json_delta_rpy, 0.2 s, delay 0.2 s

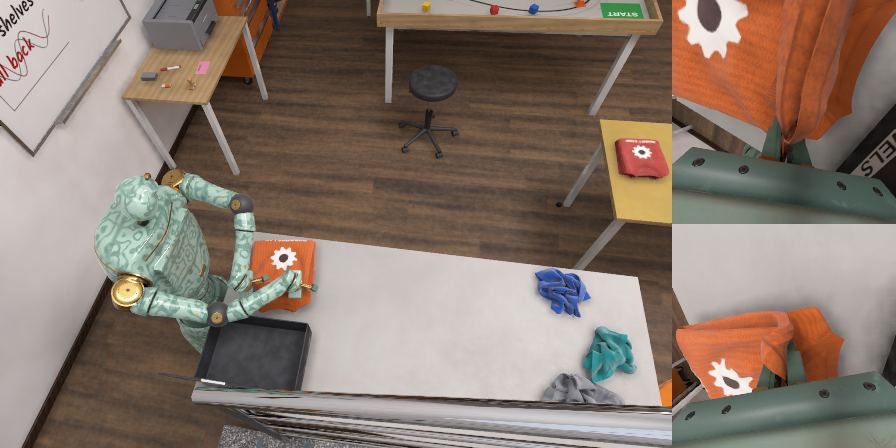R 574 2 90, -4 28 -96, 15 -95 -28, 9. L 377 -26 94, -5 29 -95, 17 -94 -30, 9. Base. Camera 1005 -672 1766, -17 51 -85, 98 18 -9

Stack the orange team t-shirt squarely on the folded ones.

{"right": {"position": {"x": 0.3, "y": 0.2, "z": -0.6}, "grip": 0.05}, "left": {"grip": 0.05}}
